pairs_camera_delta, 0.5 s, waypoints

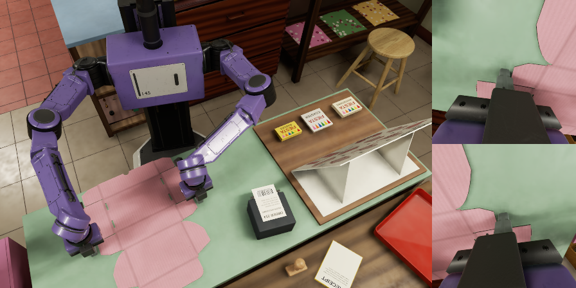R -382 331 1016, -4 60 80, -88 36 -31, 0. L -58 185 1116, 5 56 83, -88 42 -23, 0. Base. Camera 1031, -1 -58 -82

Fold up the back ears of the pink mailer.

R: position x=+9 y=-3 z=+3 rotation rx=-0.3 ry=-2.2 rz=-3.4 | L: position x=-8 y=+6 z=-3 rotation rx=-0.1 ry=+2.3 rz=+2.9 | base forward=+0 left=+0 turn_left=+0.0
